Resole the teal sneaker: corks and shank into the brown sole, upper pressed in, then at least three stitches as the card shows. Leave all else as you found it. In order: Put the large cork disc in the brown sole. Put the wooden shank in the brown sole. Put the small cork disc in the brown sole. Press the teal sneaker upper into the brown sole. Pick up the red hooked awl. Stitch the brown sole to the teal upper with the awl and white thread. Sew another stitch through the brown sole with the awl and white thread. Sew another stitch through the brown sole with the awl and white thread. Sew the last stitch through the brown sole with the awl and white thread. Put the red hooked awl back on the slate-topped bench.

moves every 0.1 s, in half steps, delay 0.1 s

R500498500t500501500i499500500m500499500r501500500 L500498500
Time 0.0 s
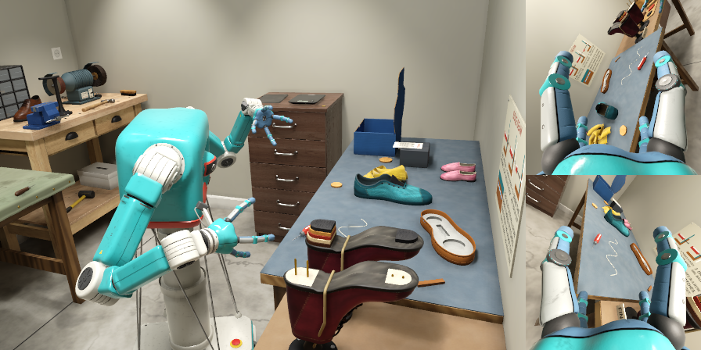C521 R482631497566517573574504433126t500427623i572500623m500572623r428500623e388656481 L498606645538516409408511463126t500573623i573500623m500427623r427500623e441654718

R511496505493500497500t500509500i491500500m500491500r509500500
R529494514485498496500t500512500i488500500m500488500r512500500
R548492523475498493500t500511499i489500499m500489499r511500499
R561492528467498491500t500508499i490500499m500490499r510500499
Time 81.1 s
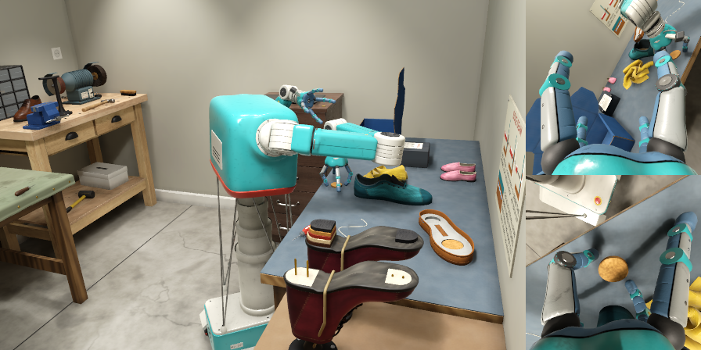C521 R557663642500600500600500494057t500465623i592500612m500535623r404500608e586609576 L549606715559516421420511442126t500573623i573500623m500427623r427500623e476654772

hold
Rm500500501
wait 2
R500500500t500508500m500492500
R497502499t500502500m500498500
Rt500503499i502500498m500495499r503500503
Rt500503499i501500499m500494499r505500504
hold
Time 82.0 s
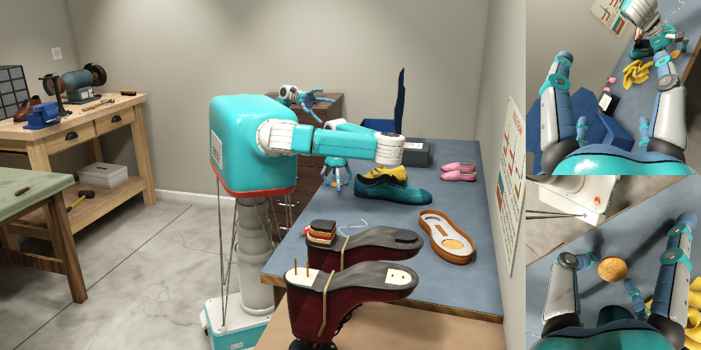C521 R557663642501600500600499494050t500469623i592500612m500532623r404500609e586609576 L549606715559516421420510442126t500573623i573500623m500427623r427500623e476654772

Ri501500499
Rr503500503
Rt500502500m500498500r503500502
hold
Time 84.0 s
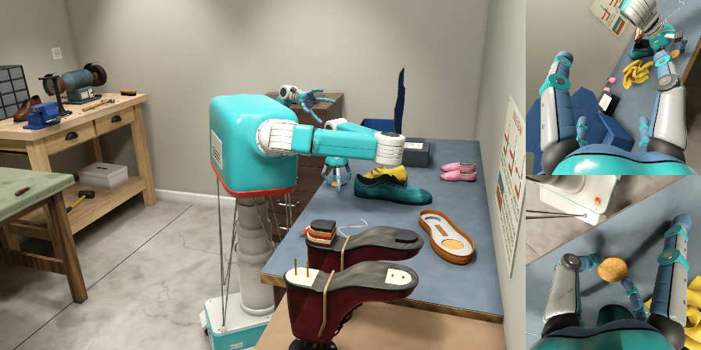C521 R557662642500600500600500494040t500473623i589500615m500526622r412500614e586609576 L549606715559516421420510442126t500573623i573500623m500427623r427500623e476654772

R499478498
R500472500
R500470500
R500472500
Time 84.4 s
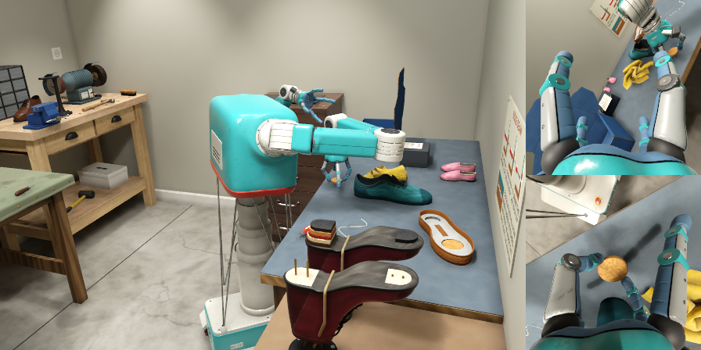C521 R557657642500600500600500494039t500473623i589500615m500526622r412500614e586606576 L549606715559516421420510442126t500573623i573500623m500427623r427500623e476654772

R497482499
R497492499
hold
hold
R504474495
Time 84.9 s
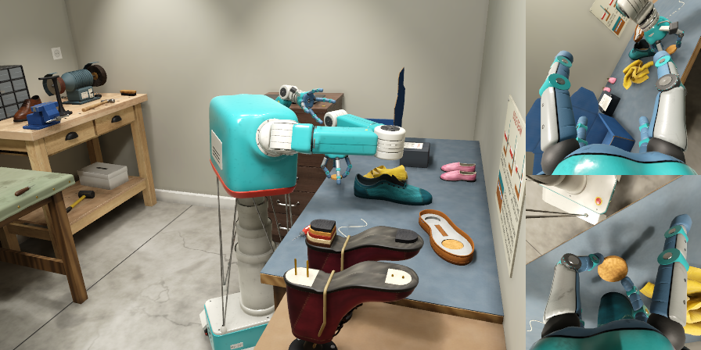C521 R557655642500600500600500494039t500473623i589500615m500526622r412500614e586604576 L549606715559516421420510442126t500573623i573500623m500427623r427500623e476654772

R508448490499500498500
R512430482
R516424477500502500500
R527436462500510500500
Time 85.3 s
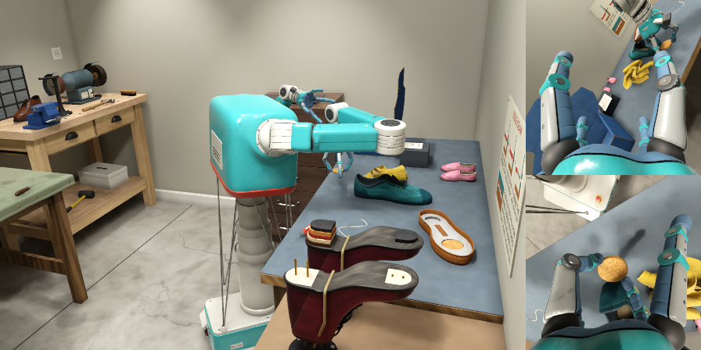C521 R558645640501600500600499494039t500473623i589500615m500526622r412500614e586598574 L549606715559516421420510442126t500573623i573500623m500427623r427500623e476654772

R539458447498520501500
R545478435498528501500
R549492430500532500500
R549498430499532498500
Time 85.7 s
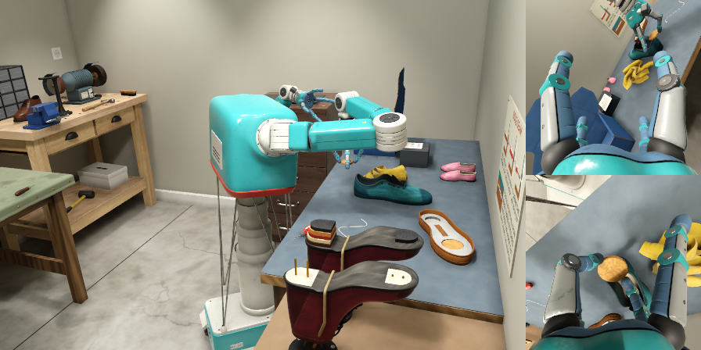C521 R566636629500600500598500481039t500473623i589500615m500526622r412500614e583591560 L549606715559516421420510442126t500573623i573500623m500427623r427500623e476654772

R549498430499530498500
R550496432500530500500
R550496432500530500500
R552498430499532498500
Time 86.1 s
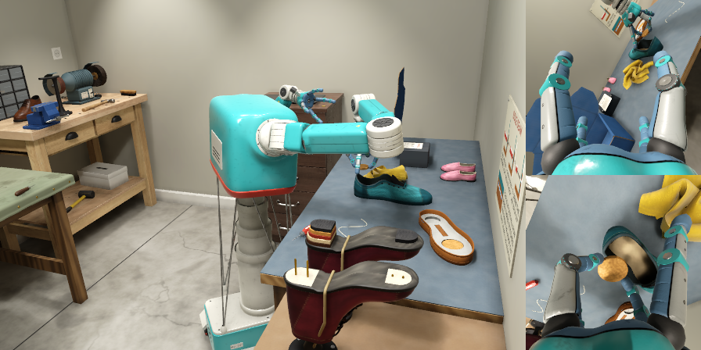C521 R577635614500600500591500459039t500473623i589500615m500526622r412500614e575590542 L549606715559516421420510442126t500573623i573500623m500427623r427500623e476654772

R550498429499532498500
R549498430500530500500
R550498432500530500500
R550498432499530498500
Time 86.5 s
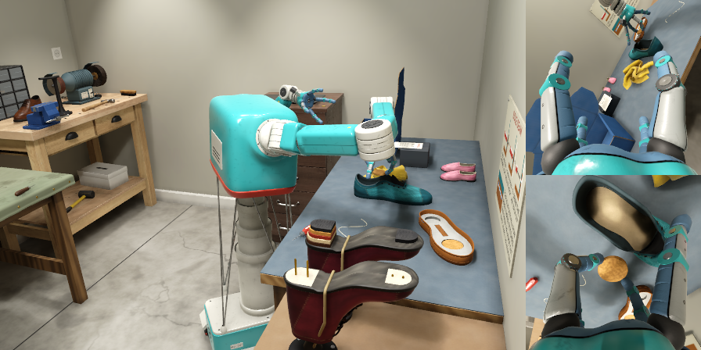C521 R589635598500600500579500439039t500473623i589500615m500526622r412500614e565587530 L549606715559516421420510442126t500573623i573500623m500427623r427500623e476654772

R550496432499532498500
R550496429500532500500
R550498429500530500500
R550498432499530498500
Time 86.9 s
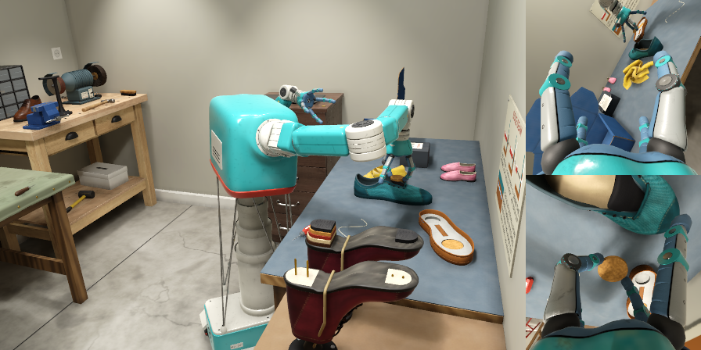C521 R600635583500600500562500422039t500473623i589500615m500526622r412500614e558585524 L549606715559516421420511442126t500573623i573500623m500427623r427500623e476654772

R550498432499530498500
R550498432499532498500
R550504432499530498500
R541528440500522500500
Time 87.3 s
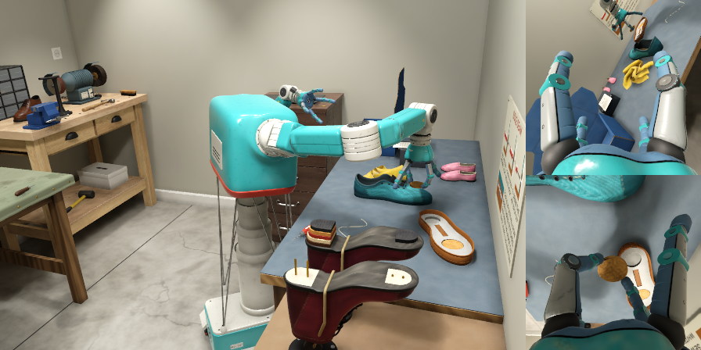C521 R611635568501600499543499410039t500473623i589500615m500526622r412500614e555585522 L549606715559516421420510442126t500573623i573500623m500427623r427500623e476654772

R531550454500512500500e502512499
R522556468500506500500e502514499
R514548481e503510501
R506530491e503510501
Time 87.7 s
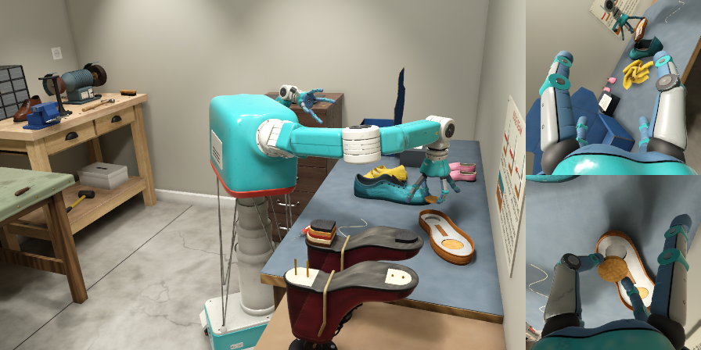C521 R618644557500600500532500405039t500473623i589500615m500526622r412500614e556587522 L549606715559517421420510442126t500573623i573500623m500427623r427500623e476654772

hold
hold
hold
hold
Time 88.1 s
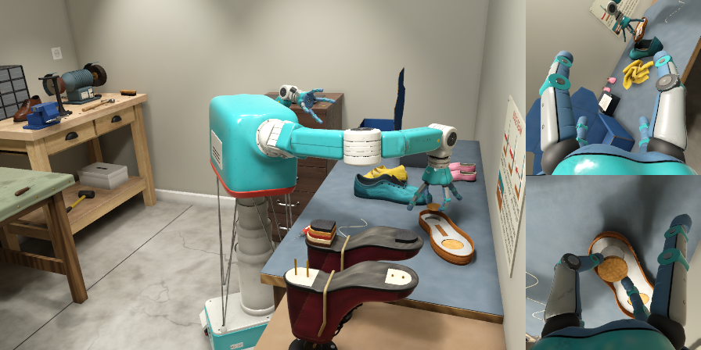C521 R619649556500600499532499405039t500473623i589500615m500526622r412500614e556589522 L549606715559516421420510442126t500573623i573500623m500427623r427500623e476654772

R497512499
R496526501
R496530501
R497526499
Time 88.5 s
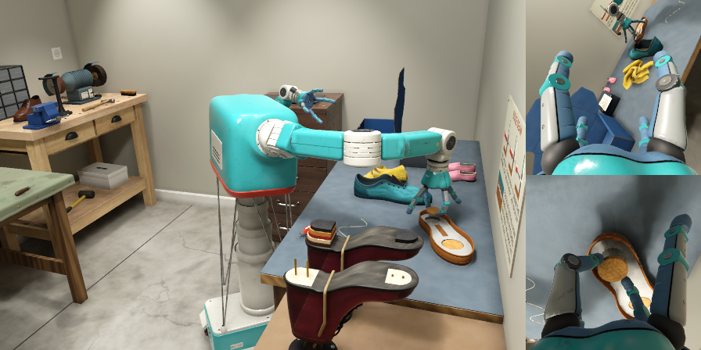C521 R619652556500600499532499405039t500473623i589500615m500526622r412500614e556590522 L549606715559517421420511442126t500573623i573500623m500427623r427500623e476654772

R497520499
R500512500
R500508500
R499508498
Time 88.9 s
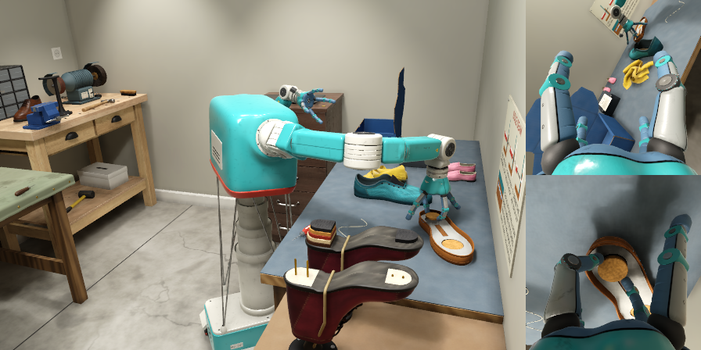C521 R619657556500600499532499405039t500473623i589500615m500526622r412500614e557591522 L549606715559516421420510442126t500573623i573500623m500427623r427500623e476654772

hold
hold
hold
R498500501
R497502499
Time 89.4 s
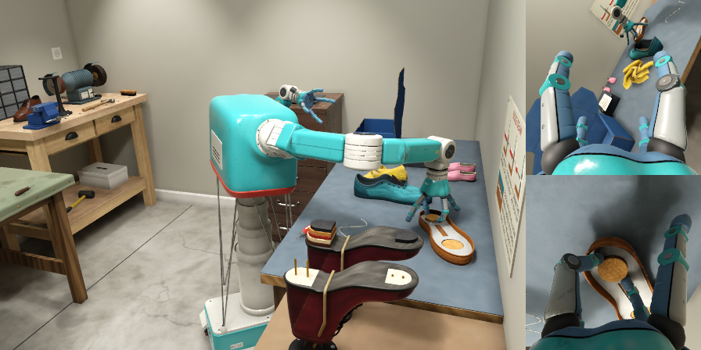C521 R619658556500600499532499405039t500473623i589500615m500526622r412500614e557592522 L549606715559516421420510442126t500573623i573500623m500427623r427500623e476654772

hold
hold
R501498497
R499498496
hold
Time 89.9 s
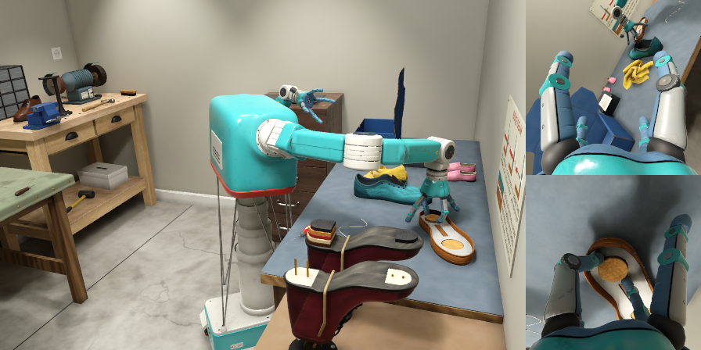C521 R619658556500600499532499405039t500473623i589500615m500526623r412500614e557592522 L549606715559516421420510442126t500573623i573500623m500427623r427500623e476654772

hold
hold
Rt500501500i501500499m500498500
Rt500499500i501500500m500499500
Rt500498500m500501500
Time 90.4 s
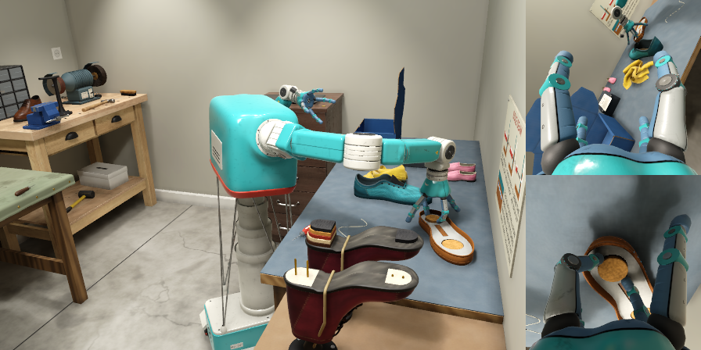C521 R619658556500600499532499405040t500473623i588500615m500526623r412500614e556592522 L549606715559516421420510442126t500573623i573500623m500427623r427500623e476654772

Rt500497500i501500499m500503500
Rt500497500
Rt500497500i499500501
Ri498500502
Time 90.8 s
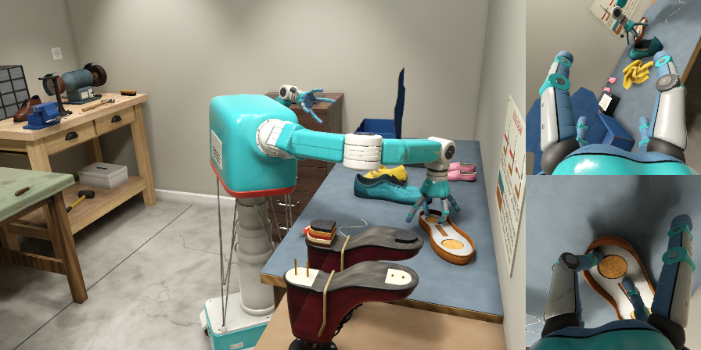C521 R619658556500600499532499405045t500470622i589500615m500529623r412500614e556592522 L549606715559516421420510442126t500573623i573500623m500427623r427500623e476654772

Rt500498501i499500501
Rt500498501i501500499m500502500
hold
Ri501500499m500501500
Rt500498500
Rt500497500
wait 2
R498484501
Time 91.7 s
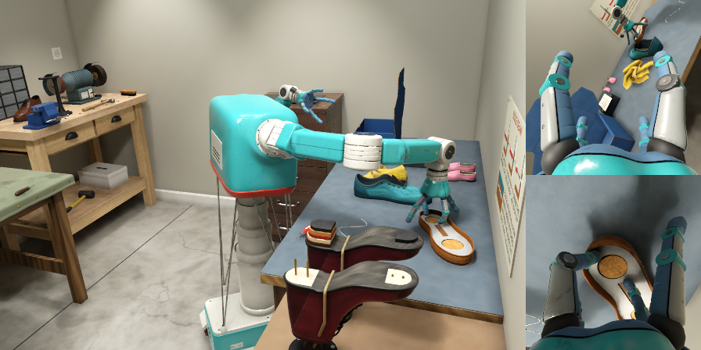C521 R619658556500600499532499405048t500468623i586500617m500530623r412500614e556592522 L549606715559516421420510442126t500573623i573500623m500427623r427500623e476654772

R498466501
R495440506t500501500i506500496r497500498
R489422512i507500495m500501500r495500496
R486410522i505500496r494500495
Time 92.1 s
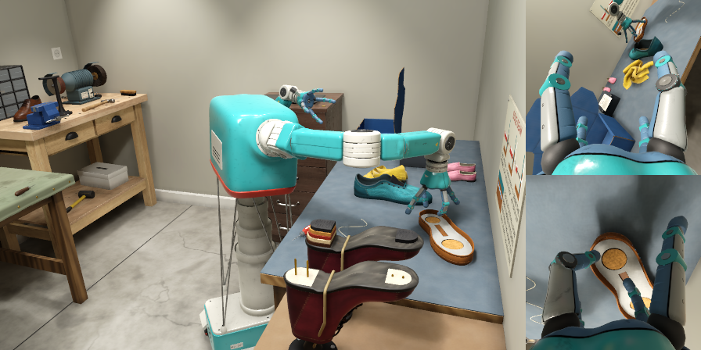C521 R618650557500600499532499405049t500468623i588500616m500530623r410500614e556590521 L549606715559516421420510442126t500573623i573500623m500427623r427500623e476654772

R482412527500496500500i504500497r495500496
R476438536499480498500i505500496
R470472545498464497500
R469490550498456497500i503500497r499500499
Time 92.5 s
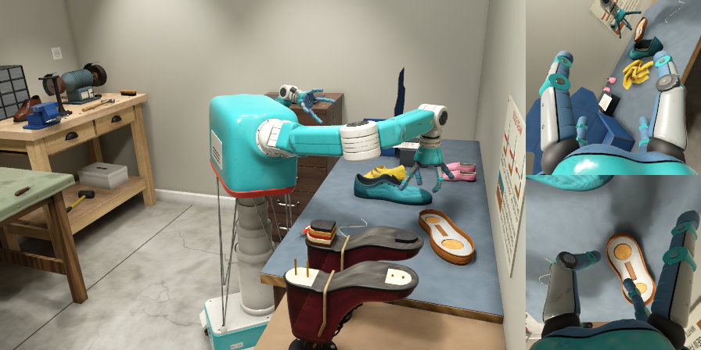C521 R614635564502600499541498409049t500468623i594500611m500531623r405500609e555585522 L549606715559516421420511442126t500573623i573500623m500427623r427500623e476654772

R468496552498454497500
R464498554498454497500
R465498555498454497500i503500497e511498509
R467496554498456497500i503500497e516500513
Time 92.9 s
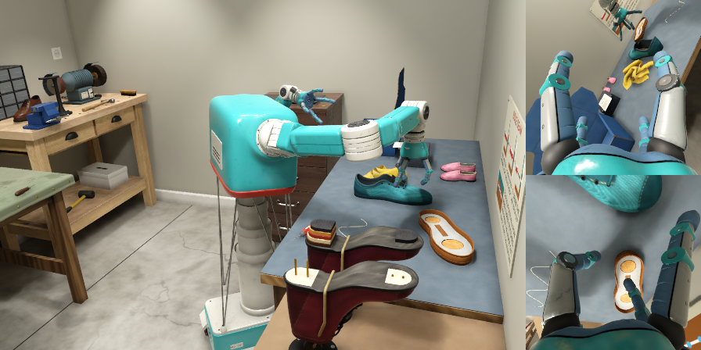C521 R607634575505600498570495428049t500468623i593500611m500531623r404500608e556585522 L549606715559516421420510442126t500573623i573500623m500427623r427500623e476654772

R466496553496456498500e516500513
R464498554496454498500e521506517
R465498555496454498500e524506520
R466498553495456496500e527506525
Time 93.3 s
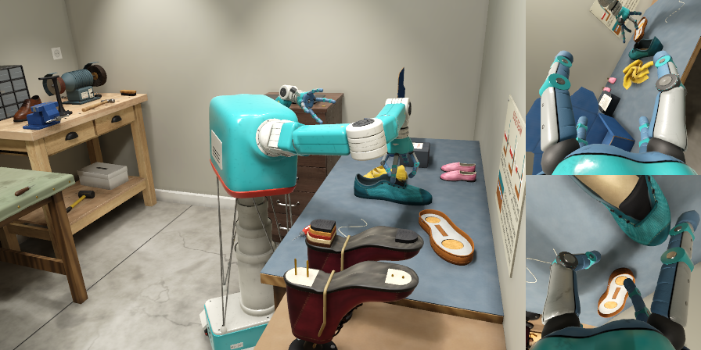C521 R600634587508600497589491456049t500468623i593500611m500531623r404500608e560585525 L549606715559516421420510442126t500573623i573500623m500427623r427500623e476654772

R466498553493456497500
R466496553494456499500
R465498555494456499500
R467496554493456497500
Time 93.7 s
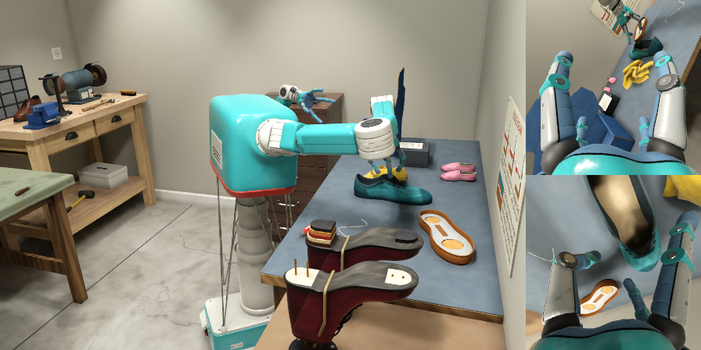C521 R593634599511599495599488488049t500468623i593500611m500531623r404500608e566587531 L549606715559517421420511442126t500573623i573500623m500427623r427500623e476654772

R466498553493456497500
R466498553492456498500
R466498553492456498500
R472496544494464499500
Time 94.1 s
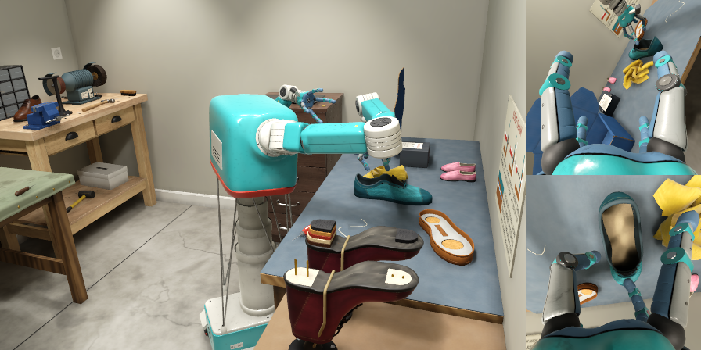C521 R586634611515599494597487522049t500468623i593500611m500531623r404500608e574589541 L549606715559517421420510442126t500573623i573500623m500427623r427500623e476654772

R478496532497474499500
R488496518497486499500
R495498506
hold
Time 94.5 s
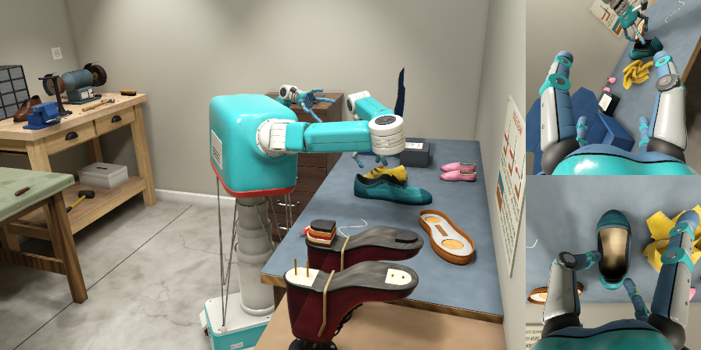C521 R582634617517598493591487538049t500468623i593500611m500531623r404500608e578590549 L549606715559516421420510442126t500573623i573500623m500427623r427500623e476654772

hold
Ri502500498m500501500
Rt500494502i499500501m500506502r503500503
Rt500481504i492500505m500519504r510500508
Rt500470503i485500509m500532502r518500512
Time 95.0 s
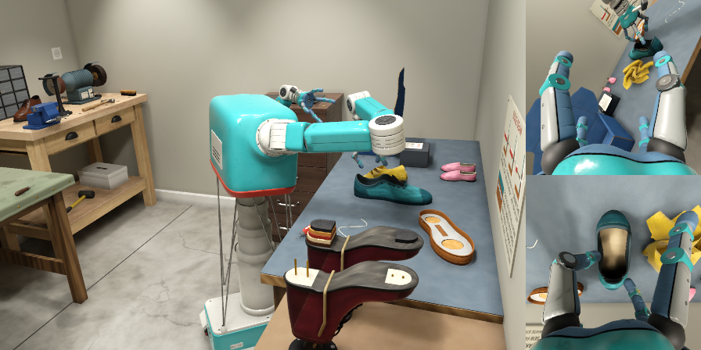C521 R582634617517598493592487538052t500467623i592500612m500533623r404500609e578590549 L549606715559516421420510442126t500573623i573500623m500427623r427500623e476654772

Rt500467498i483500509m500534498r520500512
Rm500524496r515500508
R499498498500498500500t500488497i493500503
hold
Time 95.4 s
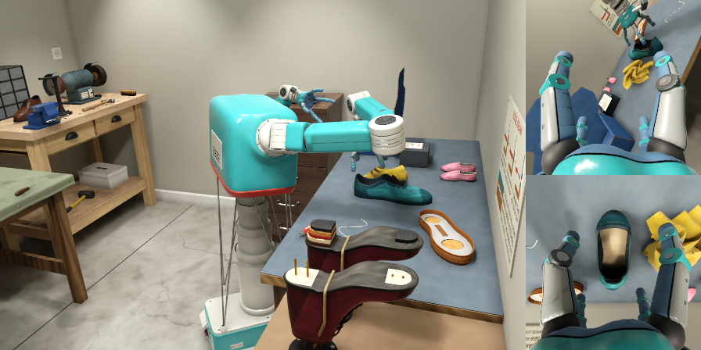C521 R582634617516598493592487538122t500432624i576500622m500567625r424500622e578590549 L549606715559516421420510442126t500573623i573500623m500427623r427500623e476654772

hold
R514510495
R526526489500502500500m500501500
R531538486
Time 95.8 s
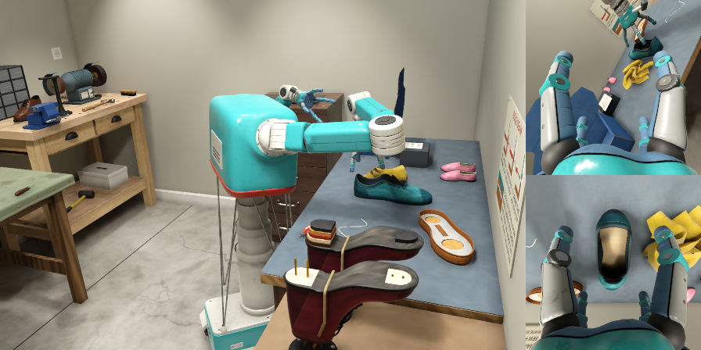C521 R583635617517598494591487539126t500427623i573500623m500572623r427500623e578590548 L549606715559516421420510442126t500573623i573500623m500427623r427500623e476654772

R530542487
R519544492
R507546495
R500542500
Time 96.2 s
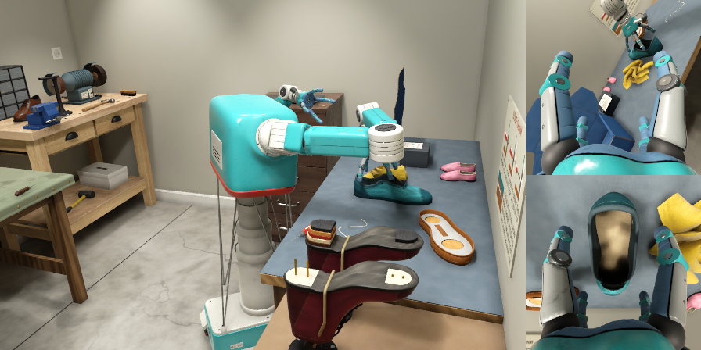C521 R589645614516598493592487538126t500427623i573500623m500573623r427500623e577595545 L549606715559516421420510442126t500573623i573500623m500427623r427500623e476654772

R498536501
R499522498
hold
hold
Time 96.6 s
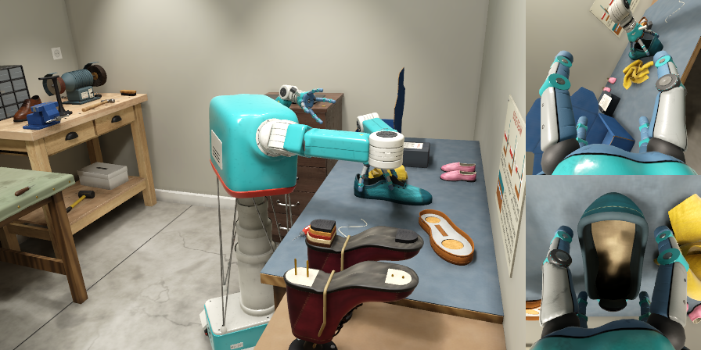C521 R590653614516598493592487538126t500427623i573500623m500573623r427500623e577600545 L549606715559517421420510442126t500573623i573500623m500427623r427500623e476654772

R498496501
Rt500504500i495500501m500496500r504500500
Rt500512500i487500501m500488500r512500500
Ri487500500m500488500r512500500
Rt500509499i490500499m500489499r511500499
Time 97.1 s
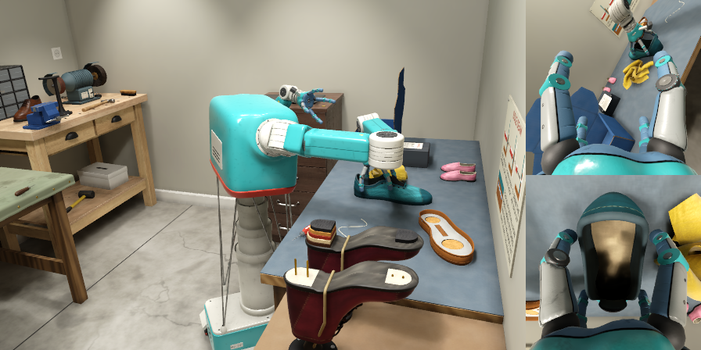C521 R590653614517598493592487538116t500435624i564500624m500565624r435500624e577600545 L549606715559516421420510442126t500573623i573500623m500427623r427500623e476654772

Rt500506499i490500499m500489499r511500499
Rt500506500i489500500m500489500r512500500
Rt500496500i498500500m500498500r502500500
Rt500509502i480500500m500480500r520500500
Rt500524501i461500495m500461495r539500495
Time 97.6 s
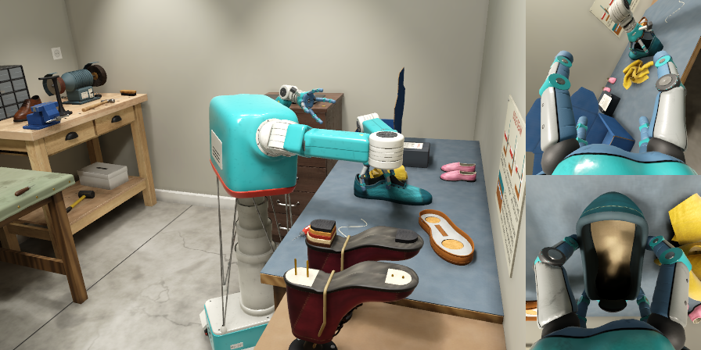C521 R590653614517598493592487538103t500439623i557500623m500556623r444500623e577600545 L549606715559516421420510442126t500573623i573500623m500427623r427500623e476654772

Rt500535497i449500487m500450487r551500486
Rt500534497r550500486
R499500498501500502500
hold
Ri451499487
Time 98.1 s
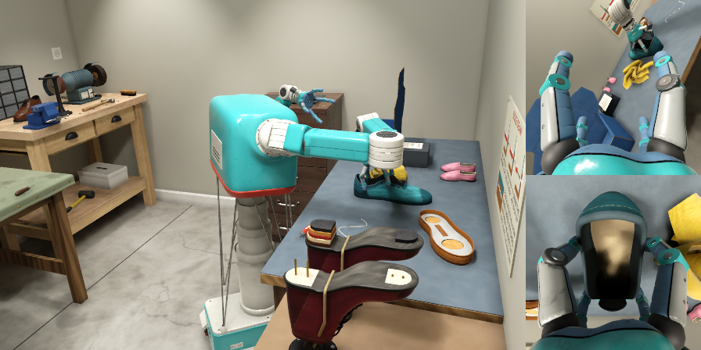C521 R590652614517598493592487538097t500443624i554500623m500553623r446500623e577600545 L549606715559516421420510442126t500573623i573500623m500427623r427500623e476654772

hold
R497496499
R499486498
R501470497
R503446486i451499487r549499486
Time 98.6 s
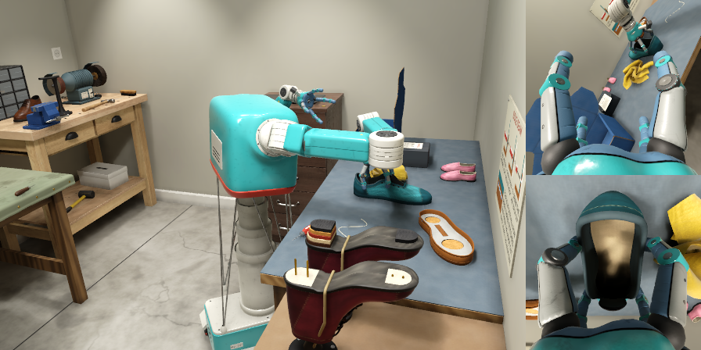C521 R590651614516598493592488538097t500443624i554500623m500553623r447500623e577599545 L549606715559516421420510442126t500573623i573500623m500427623r427500623e476654772

R503428476500502500500i451499487r549499486
R506432462500508500500i451498487r549499486
R508446451500516500500t500532497i451498487r549498486
R509470443501526502500i451498487r549498486
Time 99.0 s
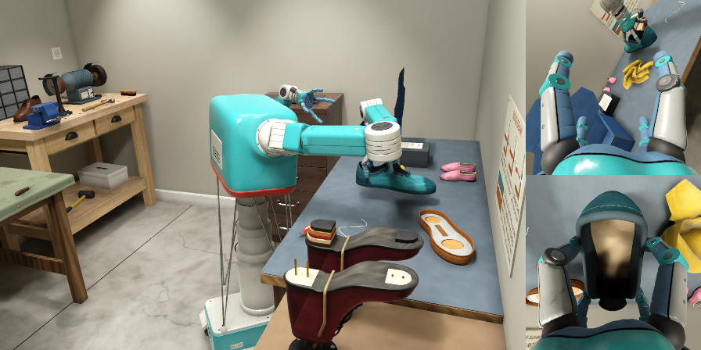C521 R591638607515599493593488534097t500443624i554500623m500553623r447500623e574592541 L549606715559516421420511442126t500573623i573500623m500427623r427500623e476654772

R508488438501534502500i451498487r549498486
R510498437501536502500i451498487r549498486
R510496437500536500500i451498487r549498486
R509496436498536501500i451498487r549498486
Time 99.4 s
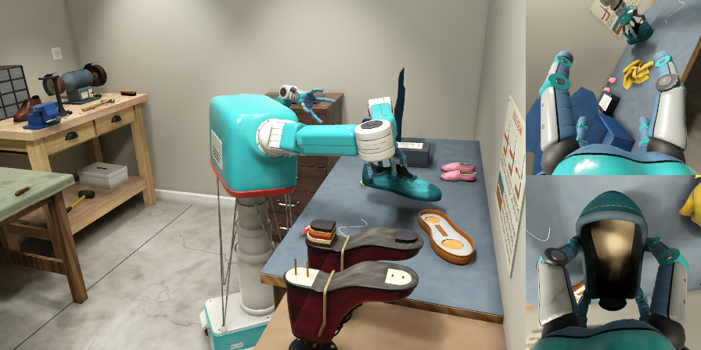C521 R593636594512599491599489510097t500443624i554500623m500553623r447500623e566588531 L549606715559516421420510442126t500573623i573500623m500427623r427500623e476654772

R509498436498536501500i451498487r549498486
R509498436500534500500i451498487r549498486
R510498437500534500500i451497487r549497486
R510496437498536501500i451497487r549497486
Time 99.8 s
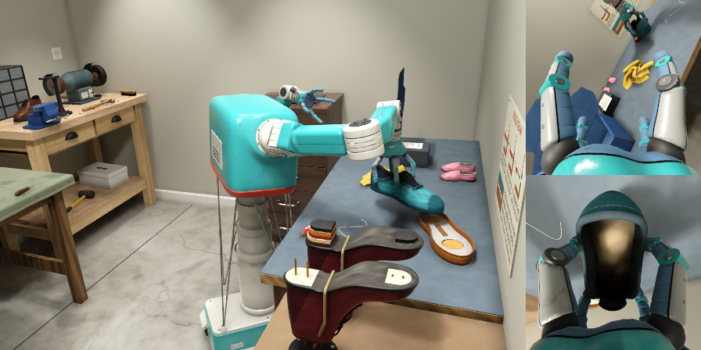C521 R595636580509599488598490484097t500443624i554500623m500553623r447500623e557585523 L549606715559516421420510442126t500573623i573500623m500427623r427500623e476654772

R508498438497536499500i451497487r549497486
R509498436497536499500i451497487r549497486
R509498436497536499500i451497487r549497486
R510496437497536499500i451497487r549497486
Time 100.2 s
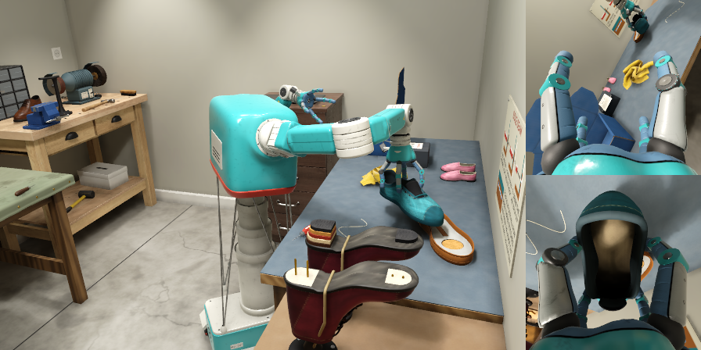C521 R597636566504599485590490458097t500443624i554500623m500553623r447500623e549581519 L549606715559516421420510442126t500573623i573500623m500427623r427500623e476654772

R510496437496534498500i451497487r549497486
R510498437496534498500i451497487r549497486
R508500438496532498500i451497487r549497486
R507504444497522499500i451496487r549496486
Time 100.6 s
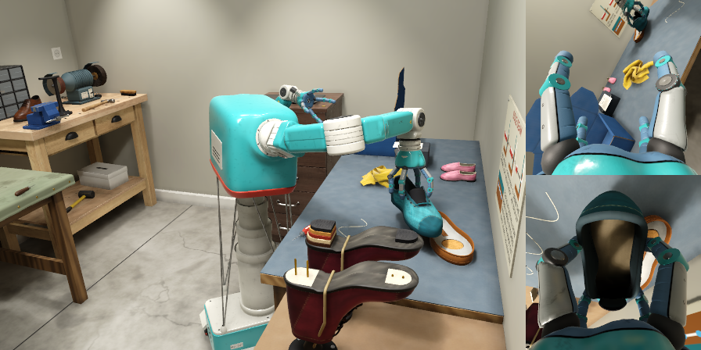C521 R600636552501598483576488436097t500443624i554500623m500553623r447500623e544579516 L549606715559516421420511442126t500573623i573500623m500427623r427500623e476654772

R506508452i451496487r549496486
R502506472500502500500i451496487r549496486
Ri451496487r549496486
Ri451496487r549496486
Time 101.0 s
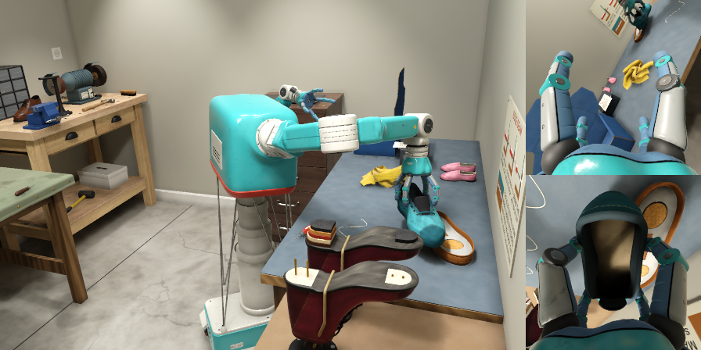C521 R601638544500598482571488431097t500443624i554500623m500553623r447500623e540577515 L549606715559516421420511442126t500573623i573500623m500427623r427500623e476654772

Ri451496487r549496486
Ri451496487r549496486
Ri451496487r549496486
Ri451496487r549496486
Ri451496487r549496486
Ri451496487r549496486
Ri451496487r549496486
Ri451496487r549496486
Ri451495487r549496486
R510498500i451495487m500453487r549495486
R532500500i451495487r549495486
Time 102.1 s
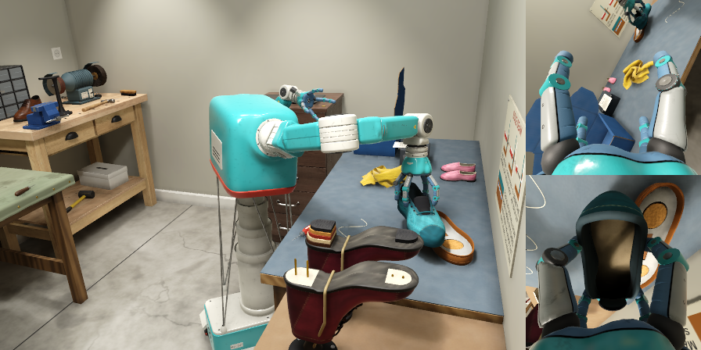C521 R601638544500598482571488431097t500443624i554500623m500553623r447500623e540577515 L549606715559516421420511442126t500573623i573500623m500427623r427500623e476654772

R552502501i451495487r549495486
R566504501499500498500i451495487r549495486e552524522
R564506502i451495487r549495486e551524525
R556508500i451495487r549495486
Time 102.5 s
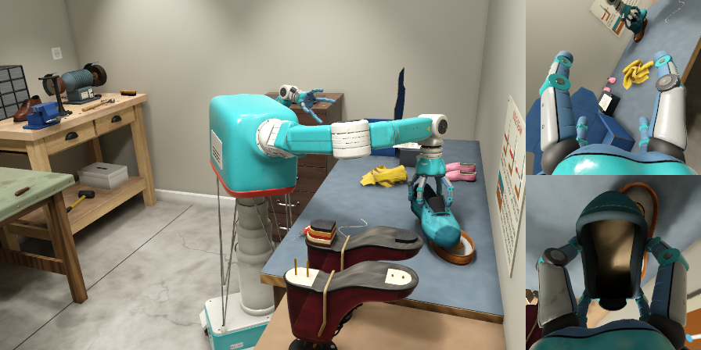C521 R613639544500598482571487431097t500443624i554500623m500553623r447500623e548582518 L549606715559517421420510441126t500573623i573500623m500427623r427500623e476654772

R536516499i451495487r549495486
R517520500t500533497i451495487m500453488r549495486
R503518501i451495487r549495486
R497508499i451495487r549495486
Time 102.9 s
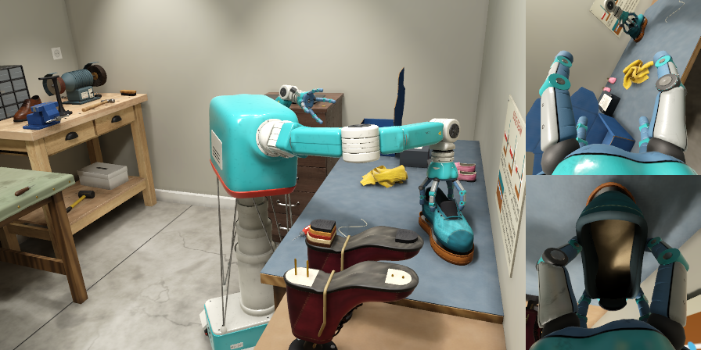C521 R620643544500598482571487431097t500443624i554500623m500553623r447500623e555586521 L549606715559517421420511442126t500573623i573500623m500427623r427500623e476654772

R497500499i451495487r549495486
Ri451495487r549495486
Ri451495487r549495486
R497498499i451495487r549495486
R494502499500498500500i451495487r549495486
R494506499i451495487m500454488r549495486
